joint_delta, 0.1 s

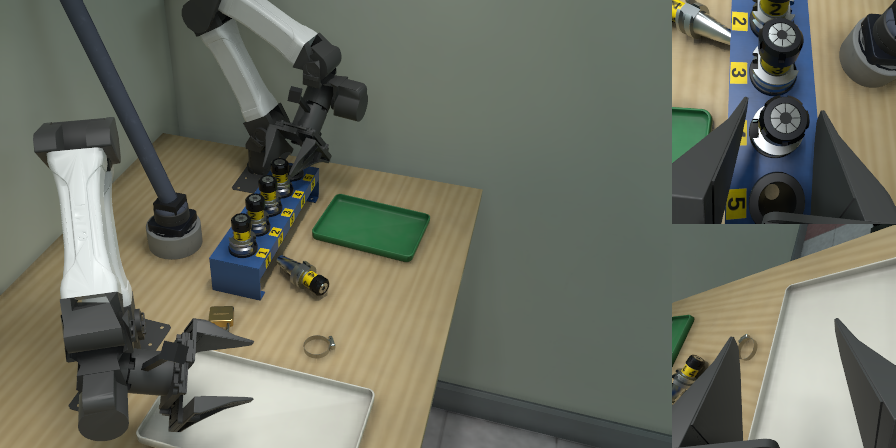R joints -60 -21 156 44 21 116, 292 -356 124, 81 46 -35, 31 -86 -40, 75. L joints 8 -29 146 66 40 87, 165 126 128, -13 -75 -65, -98 17 0, 54. Camera 577 -950 851, -22 77 -60, 96 28 2

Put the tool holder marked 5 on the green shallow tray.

L500500502499498500469
